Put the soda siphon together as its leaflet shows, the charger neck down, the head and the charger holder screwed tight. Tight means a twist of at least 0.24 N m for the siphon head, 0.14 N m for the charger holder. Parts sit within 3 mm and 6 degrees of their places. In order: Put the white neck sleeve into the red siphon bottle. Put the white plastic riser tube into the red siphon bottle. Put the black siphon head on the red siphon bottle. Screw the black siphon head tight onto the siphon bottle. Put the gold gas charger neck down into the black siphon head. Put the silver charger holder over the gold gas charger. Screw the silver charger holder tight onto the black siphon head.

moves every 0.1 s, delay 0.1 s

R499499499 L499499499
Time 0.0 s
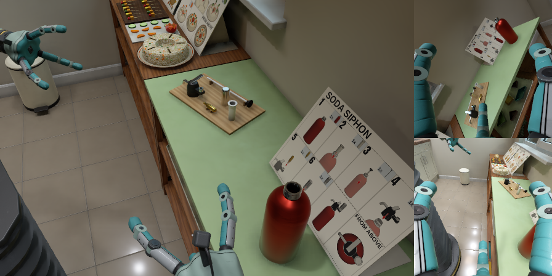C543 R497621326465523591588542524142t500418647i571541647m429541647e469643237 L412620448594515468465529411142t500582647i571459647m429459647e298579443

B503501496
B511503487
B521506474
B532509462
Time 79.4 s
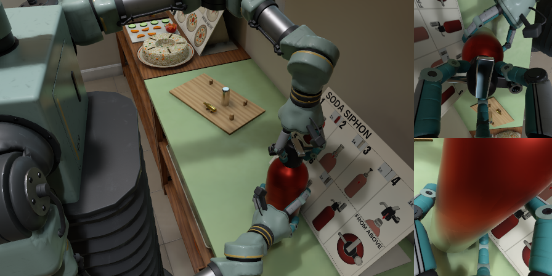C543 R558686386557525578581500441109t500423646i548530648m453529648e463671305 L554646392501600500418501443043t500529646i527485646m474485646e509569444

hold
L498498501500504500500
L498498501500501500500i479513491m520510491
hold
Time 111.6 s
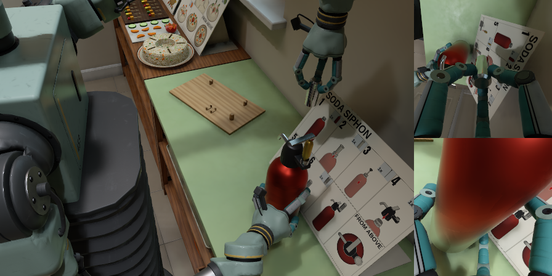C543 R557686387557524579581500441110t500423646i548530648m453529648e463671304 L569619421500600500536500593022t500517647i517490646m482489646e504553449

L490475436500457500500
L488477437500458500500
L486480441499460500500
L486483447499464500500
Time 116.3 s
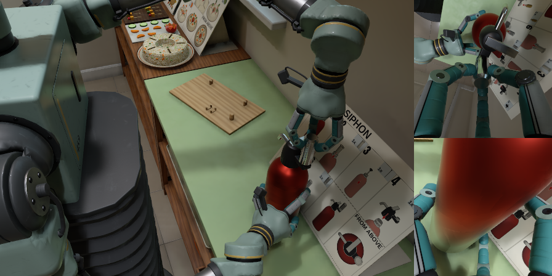C543 R558686386557524579581500441110t500423646i548530648m453529648e463671304 L559627382500600500536500593023t500517646i517489646m482489646e509556431

L499499499500567500500
L499499499500567500500
L499499498500567499500
L498499498500567500500
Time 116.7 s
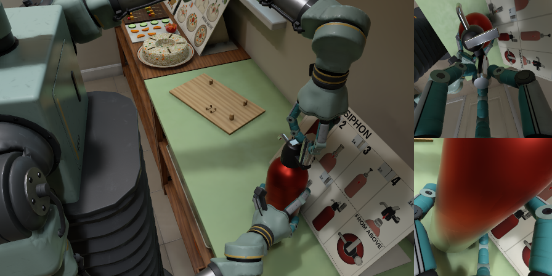C543 R558686386557524579581500441110t500423646i548530648m453529648e463671304 L559627382500600500593500538022t500517647i517490646m482489646e509555431

L498499498500567500500
L497499499500567500500
L497499499500567499500
L497499500500567499500
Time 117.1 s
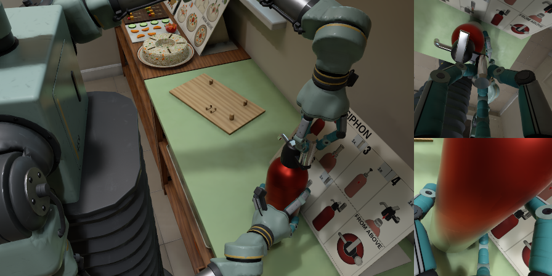C543 R557686386557524579581500441110t500423646i548530648m453529648e463671304 L559627381500600500591500459022t500517647i517490646m482489646e510555430

L497499500500567500500
L497499500500567500500
L497499500500567500500
L497499501500567500500
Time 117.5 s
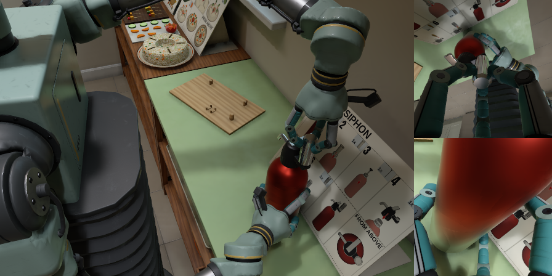C543 R557686386557524579581500441110t500423646i548530648m453529648e463671304 L559627381500600500533500405022t500517647i517490646m482489646e509555430

L497499501500567500500
L497499501500567500500
L497499502500567500500
L497499502500565500500
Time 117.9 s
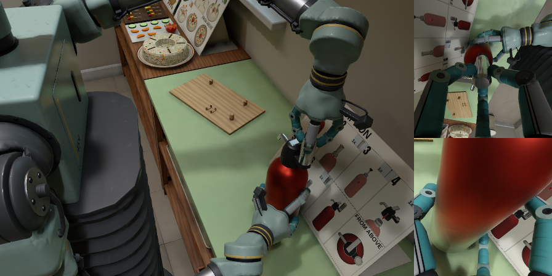C543 R557686386557524579581500441110t500423646i548530648m453529648e463671304 L558627381500600500454500411022t500517647i517490646m482489646e509554430

L498499502500558500500
L498499502500548500500
L498499501500530500500
L498499501t499491496i490506495m511507495
